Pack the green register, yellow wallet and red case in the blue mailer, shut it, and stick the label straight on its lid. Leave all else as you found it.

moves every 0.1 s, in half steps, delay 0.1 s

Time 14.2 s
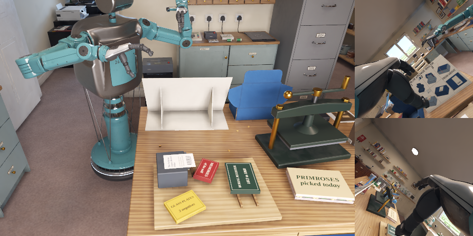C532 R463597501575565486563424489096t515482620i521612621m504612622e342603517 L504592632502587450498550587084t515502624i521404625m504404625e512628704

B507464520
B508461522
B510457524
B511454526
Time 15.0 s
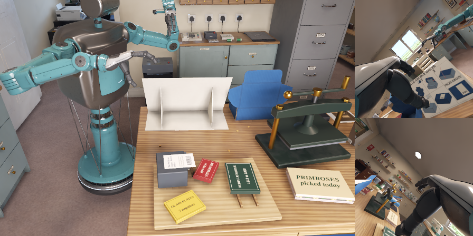C532 R468597479576565497564424498096t515482620i521612621m504612622e347603477 L490592615509587451485550585084t515502624i521404625m504404625e488628686

B515439535
B515436536
B515434537
B516433539
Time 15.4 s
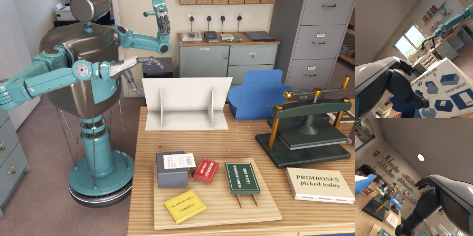C532 R475597463576565505564424505096t515482620i521612621m504612622e354603448 L482592600514587452476550583084t515502624i521404625m504404625e473628671

B517432540
B517430540
B517429540
B517428541
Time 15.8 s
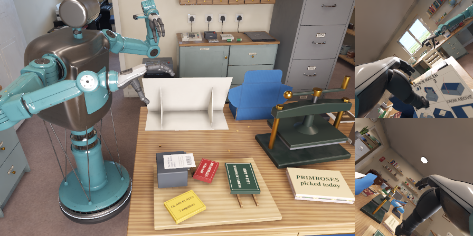C532 R484597446575565514563424512096t515482620i521612621m504612622e366603417 L475592583520587454466550580084t515502624i521404625m504404625e457628653

B518428541
B518427542
B517427542
B517428541
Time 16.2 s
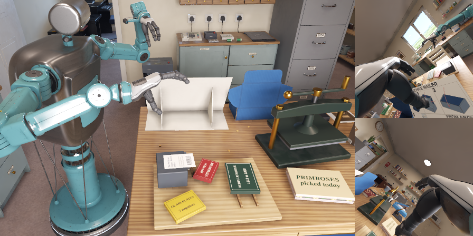C532 R496597430573565524561424520096t515482620i521612621m504612622e382603386 L469592565525587457457550575084t515502624i521404625m504404625e443628631

B517429540
B517430540
B517431540
B517432539
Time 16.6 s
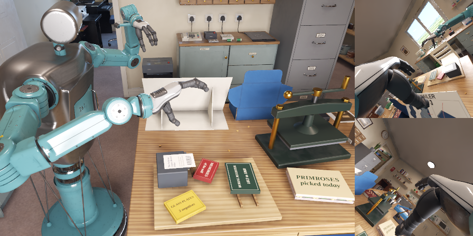C532 R509597415569565533558424528096t515482620i521612621m504612622e402603358 L466592545530587460448550569084t515502624i521404625m504404625e431628609

B516433538
B515436537
B514438535
B514441534
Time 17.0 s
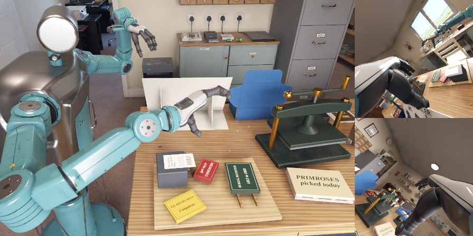C532 R524597403565565541555424534096t515482620i521612621m504612622e424603334 L465592527535587464440550562084t515502624i521404625m504404625e424628586

B513443533
B513446531
B512449529
B511453527
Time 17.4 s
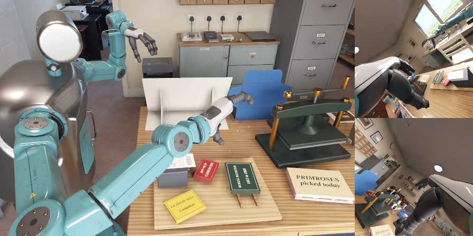C532 R537597394560565547551424540096t515482620i521612621m504612622e445603315 L466592512538587468434550556084t515502624i521404625m504404625e419628566

B509456525
B509460523
B508463521
B507467518
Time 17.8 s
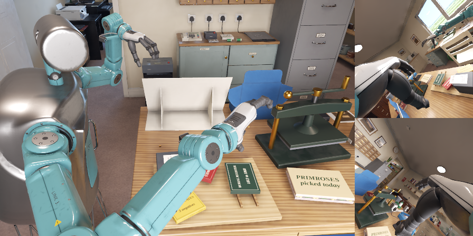C532 R548597388557564551548424543096t515482620i521612621m504612622e462603302 L468592500541587471430550551084t515502624i521404625m504404625e417628551

B506472516
B505476514
B504480511
B503485508
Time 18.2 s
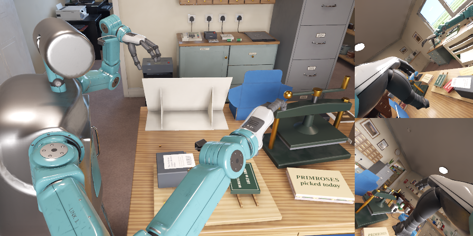C532 R555597385554564554545424546096t515482620i521612621m504612622e474603294 L470592493542587473427550547084t515502624i521404625m504404625e416628540

B502490506
B502494504
hold
hold
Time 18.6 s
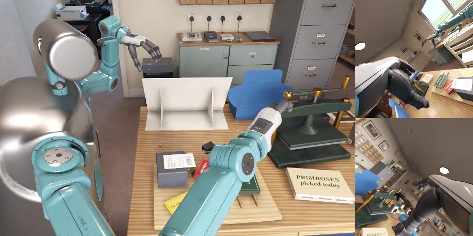C532 R558597384553564555544424547096t515482620i521612621m504612622e479603292 L471592490543587474426550546084t515502624i521404625m504404625e416628536

hold
hold
hold
hold
R498500501501500502500
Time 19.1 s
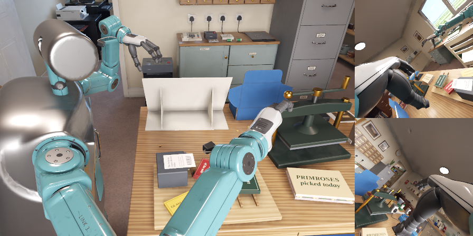C532 R558597384553564555544424547096t515482620i521612621m504612622e479603292 L471592490543587474426550546084t515502624i521404625m504404625e416628536

R497498502506498505500
R495498506512498511500
R490496510518496519500
R484492516527494528500
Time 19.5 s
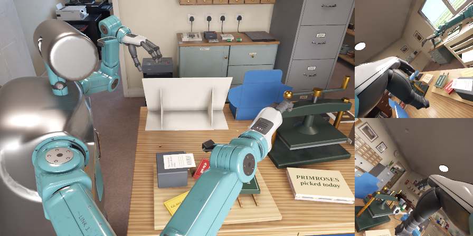C532 R557596385548564560548424543096t515482620i521612621m504612622e479603292 L471592490543587474426550546084t515502624i521404625m504404625e416628536

R481488518535492536500
R479484519542492544500
R477478519548490552500
R477472519556488559500
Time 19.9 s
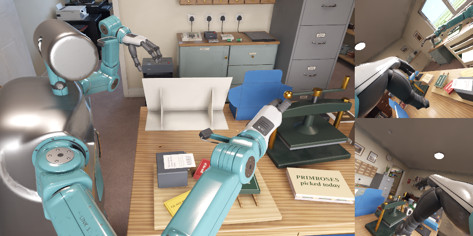C532 R552593389527556578567431526096t515482620i521612621m504612622e479604292 L471592490543587474426550546084t515502624i521404625m504404625e416628536

R480468516561488567500
R484462511566488574500
R487456506570488580500e500496500
R494454499575486587500e500496500
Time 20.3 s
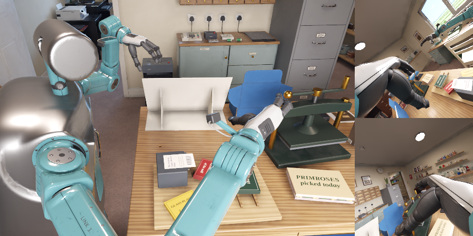C532 R547584393499520598593465508096t515482620i521612621m504612622e479605292 L471592490543587474426550546084t515502624i521404625m504404625e416628536

R505454489578484592500
R516458481582484597500
R526464477582484601500
R534472472585484604500
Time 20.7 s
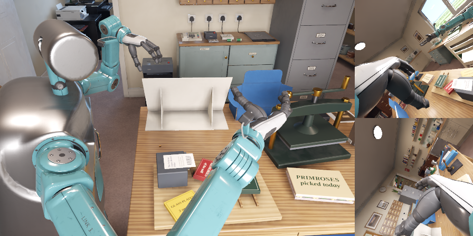C532 R549573390495459591595527517096t515482620i521612621m504612622e480605292 L471592490543587474426550546084t515502624i521404625m504404625e416628536

R542484466587484608500
R548502464588484609500
R551518465589484611500
R550534467589484611500
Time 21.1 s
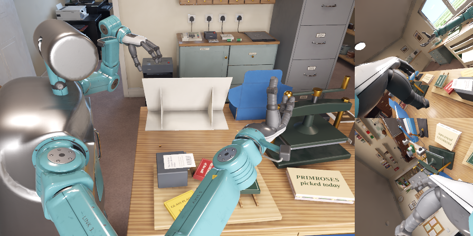C532 R559569382537423552551563558096t515482620i521612621m504612622e480605293 L471592490543587474426550546084t515502624i521404625m504404625e416628536

R545546471588486609500
R538558478585488609500
R529566485584490607500
R517570493582492604500
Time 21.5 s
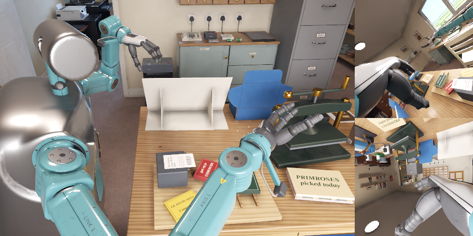C532 R570581375587453515501531595096t515482620i521612621m504612622e480606293 L471592490543587474426550546084t515502624i521404625m504404625e416628536

R508572502580492601500
R498570508576494596500
R489564512570498590500
R483558517565498586500
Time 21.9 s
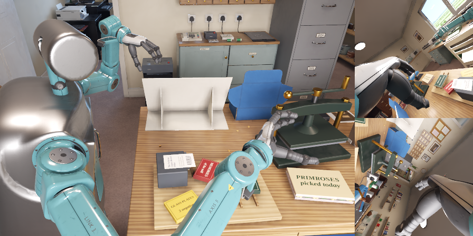C532 R572598375598517510495470595096t515482620i521612621m504612622e480607293 L471592490543587474426550546084t515502624i521404625m504404625e416628536

R479552519559500581500
R477546519551500574500
R474536518546502566500
R475528517541502559500
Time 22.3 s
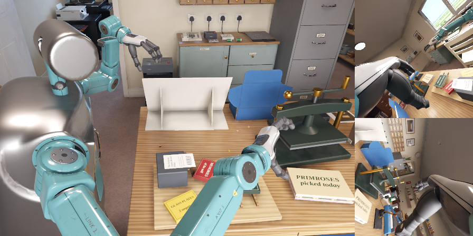C532 R567610379575561527523438575096t515482620i521612621m504612622e481608293 L471592490543587474426550546084t515502624i521404625m504404625e416628536

R477522516534502552500
R480518514527502542500
R484512511520502532500
R489508508516500523500
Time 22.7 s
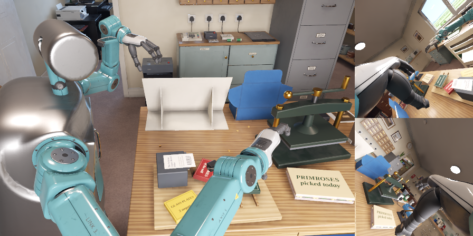C532 R561615383551575542547435559096t515482620i521612621m504612622e481608293 L471592490543587474426550546084t515502624i521404625m504404625e416628536

R493504505509500513500
hold
R498500501501500502500
hold
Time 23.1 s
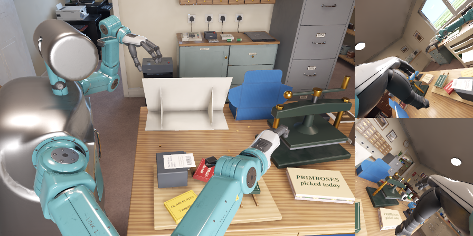C532 R559616384545577546553436555096t515482620i521612621m504612622e481609293 L471592490543587474426550546084t515502624i521404625m504404625e416628536

hold
R492510498491506508500 L511512492502500503500
R483520500482510520500 L523526481502498506500
R480522499481514525500 L543544468504498512500
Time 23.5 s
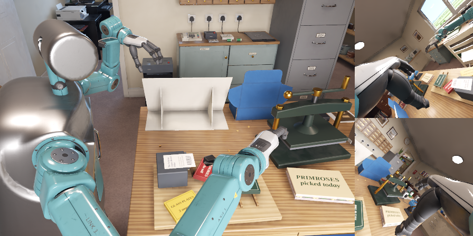C532 R558618384542580542557440556096t515482620i521612621m504612622e481609294 L473593489541588475425548546084t515502624i521404625m504404625e416628536

R480522499481514525500 L557558456506496515500
R480524499481514525500 L567566449507496517500
R480524499479514526500 L568568448507496517500
R480524499479514526500 L567568449507496517500e558518467
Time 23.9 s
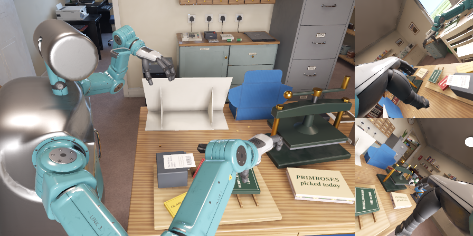C532 R553623383529592527572460557096t515482620i521612621m504612622e484608296 L484606479531593479419537546084t515502624i521404625m504404625e423629534

R480522499480512524500 L567568449507496517500
R480524499480512524500 L568568448504496517500
R480524499479514526500e528488529 L568570448505496518500
R481524501479514526500 L568570448507496517500
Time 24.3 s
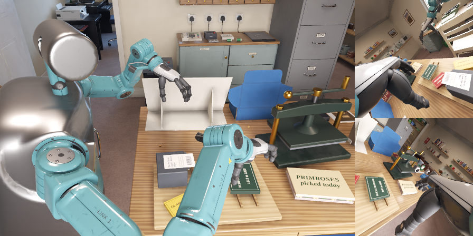C532 R548628383513599511583483553096t515482620i521612621m504612622e490607301 L498621469519597484414524545084t515502624i521404625m504404625e435632526

R481522501482512523500 L568570448507496517500
R487514499488508514500 L568570448507496517500
L568570448507496517500
L568570448506496515500
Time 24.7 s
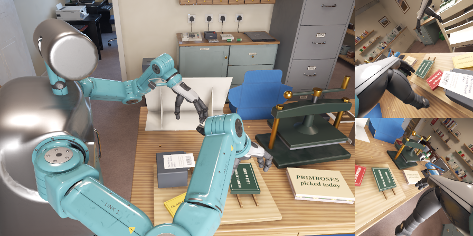C532 R545632382500600499588500547096t515482620i521612621m504612622e494606307 L512635458506599489411510544084t515502624i521404625m504404625e446634516

R500500500 L568570448506496515500
L568570448507496517500
L568570448507496517500
L565566450506496515500
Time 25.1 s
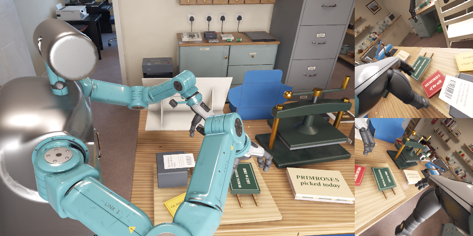C532 R545632382500600499588500548096t515482620i521612621m504612622e495605307 L525650447492600494409495542084t515502624i521404625m504404625e456635502

L558560457506496513500
L544544469504496509500
L530528479503498505500
L513514491
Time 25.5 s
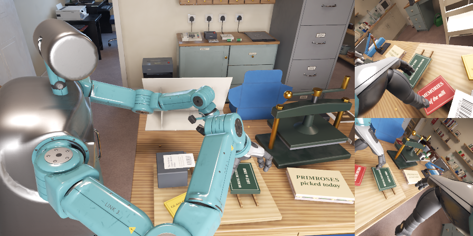C532 R545632382501600499588500548096t515482620i521612621m504612622e495605307 L536661439483598497409485539084t515502624i521404625m504404625e464632488

hold
hold
L499504503499500496500t500498500i500503500m500502500
L497512507500502490500t500494501i500504501
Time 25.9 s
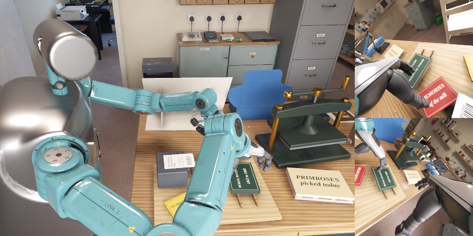C532 R545632382501600499588500548096t515482620i521612621m504612622e494605307 L537663438483599498409485539084t515502624i521404625m504404625e465631486

L491524516503502483500t500498500i500502500m500502500
L485532520502504479500
L470538513503504483500
L457542505502502492500
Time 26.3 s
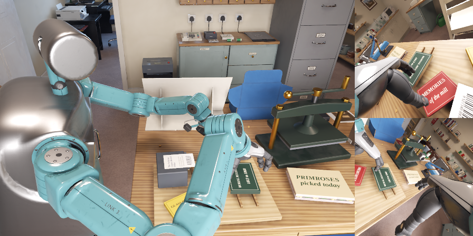C532 R545632382500600499588500548096t515482620i521612621m504612622e494605307 L535668441496600500409496541078t515500624i521407625m504406625e460637491

L461540500501500497500
L476536500
L490534500
L496532501
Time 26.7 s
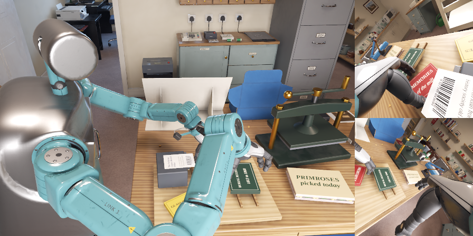C532 R545632382500600499588500548096t515482620i521612621m504612622e494605307 L528676442498600501409498541079t515500624i521407625m504406625e453645496

L498518501
L500506500
hold
Lt500495500i500506500m500505500
hold
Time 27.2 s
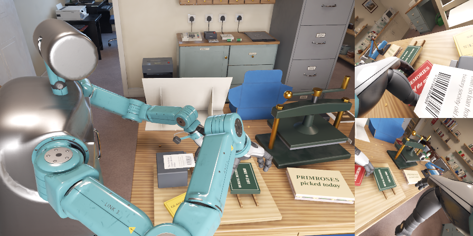C532 R545632382501600499588500548096t515482620i521612621m504612622e494605307 L528679442498600501409498541078t515500624i521407625m504406625e452647496

Lt500495500i500506500m500505500
Lt500495500i500505500m500505500
Lt500499500i500501500m500505500
Lt500493500i500505500m500501500
Lt500486500i500509500m500502500
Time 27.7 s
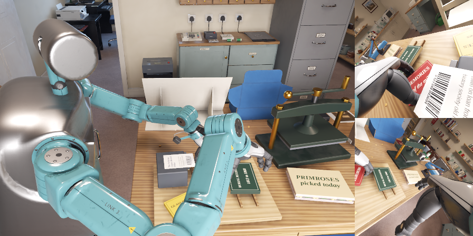C532 R545632382501600499588500548096t515482620i521612621m504612622e494605307 L528679442498600501409498541068t516495624i521413625m504413625e452647496

Lt500479499i500513500m500504499
Lm500505499
Lt501480498i499514499m500507499
hold
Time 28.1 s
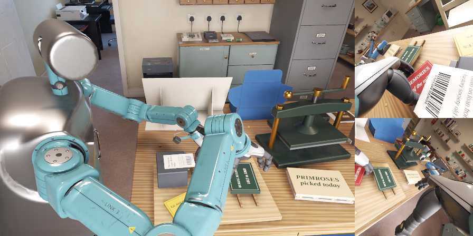C532 R545632382501600499588500548096t515482620i521612621m504612622e494605307 L528679442498600501409498541065t515493624i521414625m504413625e452647496

hold
hold
L500484500
L506468501
L523454501
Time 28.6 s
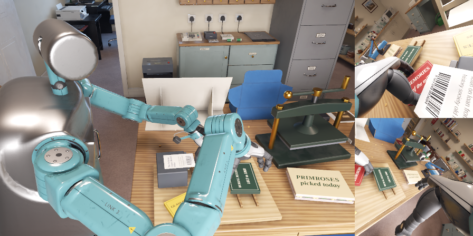C532 R545632382500600499588500548096t515482620i521612621m504612622e494606307 L528678442498600501409498541064t515493624i521414625m504413625e452646496

L539446500500502500500
L537436487500506500500
L524430471499512498500t502480499
L496442449499520498500
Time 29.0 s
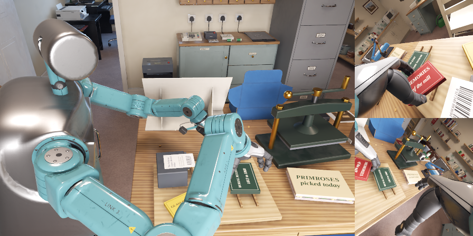C532 R545632382501600499588500548096t515482620i521612621m504612622e494605307 L534667441498600501410498543064t515493624i521414625m504413625e458639493

L472462432499528498500
L452482421499532498500
L441494415499534498500
L435500414499534498500
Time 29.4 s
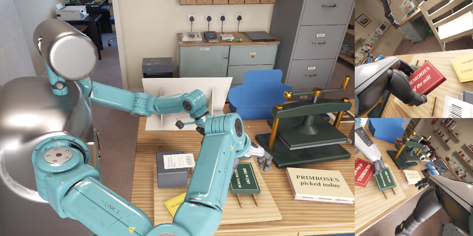C532 R545632382501600499588500548096t515482620i521612621m504612622e494605307 L530658428499600500419499559064t515493624i521414625m504414625e462636488

L433502415499534498500e503508476
L435508421500534500500
L436516430498532501500
L441528446497528499500
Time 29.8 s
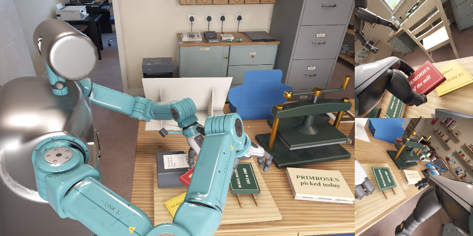C532 R545632382500600499588500548096t515482620i521612621m504612622e494606307 L516659410501600500436500577064t515493624i521414625m504414625e462638483

L445536463497524499500
L458532478498518501500
L474522487500512500500
L487510492
